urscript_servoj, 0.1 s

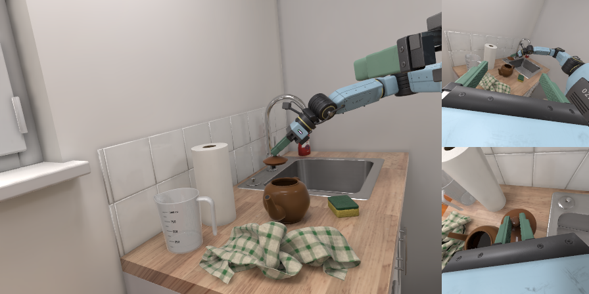R joints 89 107 -99 113 -123 36 39, 403 -597 186, 75 -21 -63, -27 -96 0, 19. L joints 47 26 -12 109 -71 75 -25, 420 79 413, 0 -100 -7, -100 0 7, 110. Torso joints 384. Camera 649 358 403, -7 -98 -18, -99 9 -12
servoj([1.5508, 1.8664, -1.7307, 1.9707, -2.1553, 0.6214, 0.6798]) # right
rq_move(211) # right
servoj([0.8217, 0.4458, -0.2133, 1.9070, -1.2314, 1.3046, -0.4432]) # left
rq_move(0) # left
set_torso([0.384])

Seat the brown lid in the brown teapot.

servoj([1.5245, 1.9182, -1.7178, 2.0450, -2.1101, 0.5870, 0.6030]) # right
rq_move(254) # right
servoj([0.8212, 0.4459, -0.2138, 1.9073, -1.2325, 1.3040, -0.4429]) # left
